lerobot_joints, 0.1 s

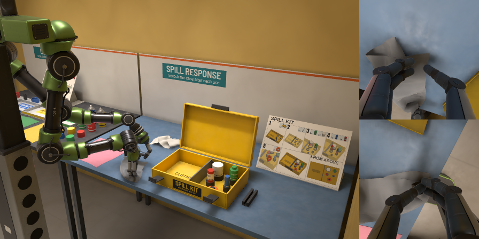R joints 33 -22 114 35 -72 117, 346 -320 862, 0 0 -100, -91 -42 0, 0, tips 0 3 142, 12 13 146, -12 16 145. L joints -46 31 51 18 -47 150, 497 -248 868, -1 1 -100, 38 -92 -2, 18, tips 0 18 144, 12 -18 146, -12 -16 146. Torso joints 732. Base. Camera -718 -1298 1736, 78 51 -38, 54 -84 -1
{"right_j1.pos": 32.6, "right_j2.pos": -21.8, "right_j3.pos": 113.9, "right_j4.pos": 34.8, "right_j5.pos": -71.7, "right_j6.pos": 117.2, "right_grip.pos": 0, "right_thumb_x.pos": 0.0, "right_thumb_y.pos": 3.2, "right_thumb_z.pos": 142.2, "right_index_x.pos": 11.5, "right_index_y.pos": 13.3, "right_index_z.pos": 145.8, "right_middle_x.pos": -11.5, "right_middle_y.pos": 15.6, "right_middle_z.pos": 145.3, "left_j1.pos": -46.1, "left_j2.pos": 31.4, "left_j3.pos": 51.4, "left_j4.pos": 18.5, "left_j5.pos": -47.2, "left_j6.pos": 150.2, "left_grip.pos": 14, "left_thumb_x.pos": 0.0, "left_thumb_y.pos": 17.6, "left_thumb_z.pos": 144.1, "left_index_x.pos": 11.5, "left_index_y.pos": -17.8, "left_index_z.pos": 145.6, "left_middle_x.pos": -11.5, "left_middle_y.pos": -16.5, "left_middle_z.pos": 145.7, "t1.pos": 731.7, "forward.pos": 0.0, "left.pos": 0.0, "turn_left.pos": 0.0}

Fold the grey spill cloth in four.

{"right_j1.pos": 32.6, "right_j2.pos": -21.9, "right_j3.pos": 114.0, "right_j4.pos": 34.8, "right_j5.pos": -71.8, "right_j6.pos": 117.2, "right_grip.pos": 0, "right_thumb_x.pos": 0.0, "right_thumb_y.pos": 16.3, "right_thumb_z.pos": 133.9, "right_index_x.pos": 11.5, "right_index_y.pos": -1.1, "right_index_z.pos": 139.8, "right_middle_x.pos": -11.5, "right_middle_y.pos": 3.9, "right_middle_z.pos": 141.1, "left_j1.pos": -46.5, "left_j2.pos": 33.6, "left_j3.pos": 44.2, "left_j4.pos": 13.6, "left_j5.pos": -41.3, "left_j6.pos": 158.4, "left_grip.pos": 17, "left_thumb_x.pos": 0.0, "left_thumb_y.pos": 20.6, "left_thumb_z.pos": 145.2, "left_index_x.pos": 11.5, "left_index_y.pos": -18.9, "left_index_z.pos": 146.9, "left_middle_x.pos": -11.5, "left_middle_y.pos": -19.3, "left_middle_z.pos": 146.7, "t1.pos": 731.7, "forward.pos": 0.0, "left.pos": 0.1, "turn_left.pos": 0.0}
